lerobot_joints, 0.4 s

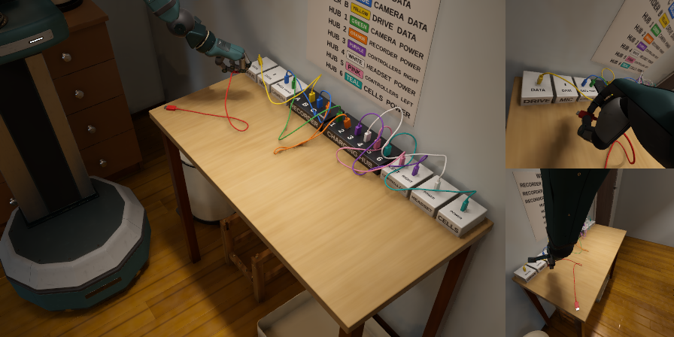R joints -60 59 91 -13 18, 371 585 90, -9 21 -97, 69 71 9, 2, tips 19 34 107, 18 57 108, 6 45 63. Torso joints 699. Base. Camera 1484 -60 897, -62 38 -68, 56 83 -5
{"j1.pos": -59.9, "j2.pos": 58.6, "j3.pos": 91.0, "j4.pos": -13.1, "j5.pos": 17.7, "grip.pos": 3, "thumb_x.pos": 19.2, "thumb_y.pos": 33.9, "thumb_z.pos": 106.8, "index_x.pos": 18.5, "index_y.pos": 57.4, "index_z.pos": 108.1, "middle_x.pos": 6.5, "middle_y.pos": 45.5, "middle_z.pos": 62.6, "t1.pos": 698.6, "forward.pos": 0.0, "left.pos": 0.0, "turn_left.pos": 0.0}

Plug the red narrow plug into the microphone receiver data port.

{"j1.pos": -60.7, "j2.pos": 60.5, "j3.pos": 81.9, "j4.pos": -3.8, "j5.pos": 1.2, "grip.pos": 0, "thumb_x.pos": 19.6, "thumb_y.pos": 42.6, "thumb_z.pos": 102.8, "index_x.pos": 20.1, "index_y.pos": 48.8, "index_z.pos": 103.1, "middle_x.pos": 6.5, "middle_y.pos": 45.5, "middle_z.pos": 62.5, "t1.pos": 698.6, "forward.pos": -0.1, "left.pos": 0.0, "turn_left.pos": 0.0}
